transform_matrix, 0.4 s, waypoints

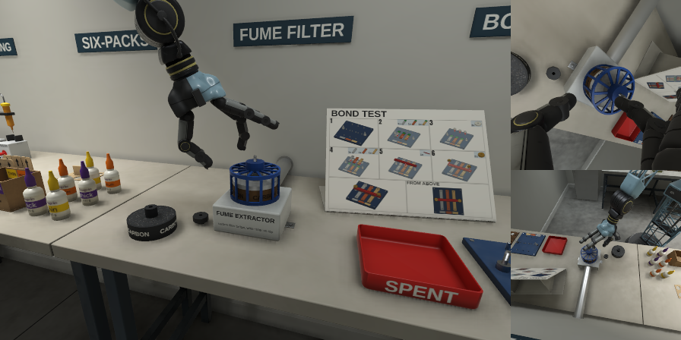R 877 13 189, 41 3 -91, 91 -9 40, 64, tips 0 -45 176, 30 124 157, 0 42 178, -30 125 157. Camera 720 -564 334, 36 88 -31, 93 -38 0
matrix: 0.070 0.910 0.409 0.877 0.996 -0.089 0.028 0.013 0.062 0.405 -0.912 0.189; gripper: 0.064; thumb: 0.000 -0.045 0.176; index: 0.030 0.124 0.157; middle: 0.000 0.042 0.178; ring: -0.030 0.125 0.157

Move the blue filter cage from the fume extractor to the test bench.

matrix: 0.499 0.648 0.575 0.904 0.775 -0.631 0.038 0.002 0.387 0.426 -0.817 0.201; gripper: 0.065; ring: -0.030 0.124 0.157
